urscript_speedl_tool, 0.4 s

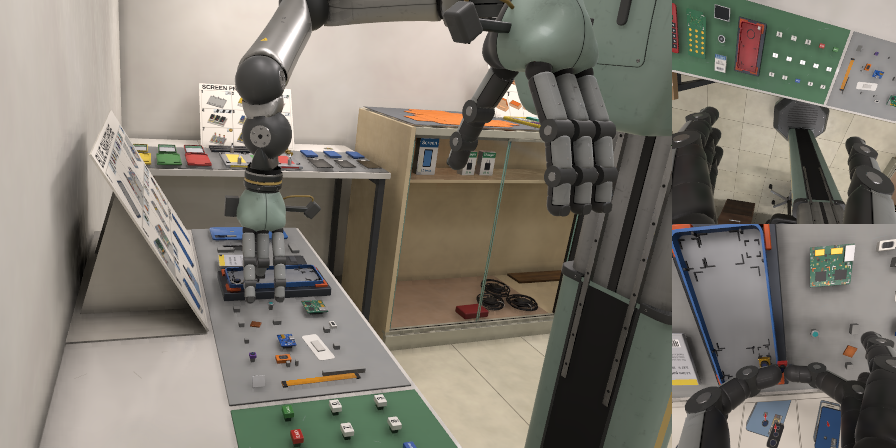R -101 373 864, -3 100 -2, 30 -1 -95, 2, tips 0 -11 129, 23 83 142, 0 8 131, -23 87 142. L 163 91 482, 0 100 0, -45 0 90, 126, tips 0 76 145, 23 -74 147, 0 -74 147, -23 -74 147. Base. Camera 1282, 3 30 95, 100 -9 0

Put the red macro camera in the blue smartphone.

speedl(in_tool([0.014, -0.045, 0.027, 0.00, -0.02, 0.00]), a=5) # right
rq_move(255) # right
set_thumb([0.000, 0.000, 0.000]) # right
set_index([0.000, 0.000, 0.000]) # right
set_middle([0.000, 0.000, 0.000]) # right
set_ring([0.000, 0.000, 0.000]) # right
speedl(in_tool([0.000, 0.000, 0.000, 0.00, 0.00, 0.00]), a=5) # left
rq_move(0) # left
set_thumb([0.000, 0.000, 0.000]) # left
set_index([0.000, 0.000, 0.000]) # left
set_middle([0.000, 0.000, 0.000]) # left
set_ring([0.000, 0.000, 0.000]) # left
set_base([0.000, 0.000, 0.000])
